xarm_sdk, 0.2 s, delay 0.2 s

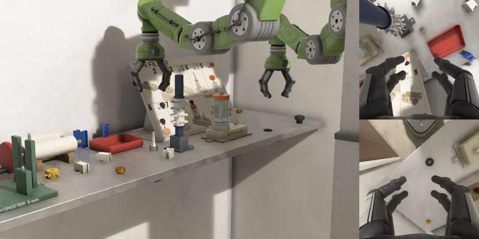R 392 -404 132, 0 1 -100, 66 75 1, 51, tips 19 -34 146, 18 34 146, -18 34 146, -18 -34 147. L 605 69 195, 0 0 -100, 60 80 0, 60, tips 18 38 147, 18 -38 147, -18 -37 147, -18 37 147. Base. Camera -594 1458 466, 60 -77 -20, -79 -61 0
right.set_servo_cartesian([391.6, -404.4, 132.2, 179.6, -0.7, 138.6])
right.set_gripper_position(347)
right.move_thumb(18.6, -33.6, 146.2)
right.move_index(18.4, 33.8, 146.5)
right.move_middle(-18.4, 34.1, 146.2)
right.move_ring(-18.4, -33.7, 146.6)
left.set_servo_cartesian([605.3, 69.1, 194.5, -180.0, 0.1, 143.4])
left.set_gripper_position(407)
left.move_thumb(18.4, 38.2, 146.8)
left.move_index(18.4, -38.3, 146.6)
left.move_middle(-18.4, -37.4, 146.6)
left.move_ring(-18.4, 37.5, 146.6)
base.move(0.0, 0.0, 0.0)

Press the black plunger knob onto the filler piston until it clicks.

right.set_servo_cartesian([367.1, -503.7, 97.5, 180.2, -0.4, 124.9])
right.set_gripper_position(344)
right.move_thumb(18.7, -32.9, 146.0)
right.move_index(18.4, 32.9, 146.5)
right.move_middle(-18.4, 34.4, 146.2)
right.move_ring(-18.4, -33.6, 146.7)
left.set_servo_cartesian([605.5, 68.8, 194.3, -180.0, 0.0, 143.4])
left.set_gripper_position(409)
left.move_thumb(18.4, 38.6, 146.7)
left.move_index(18.4, -38.4, 146.5)
left.move_middle(-18.4, -37.3, 146.5)
left.move_ring(-18.4, 37.3, 146.5)
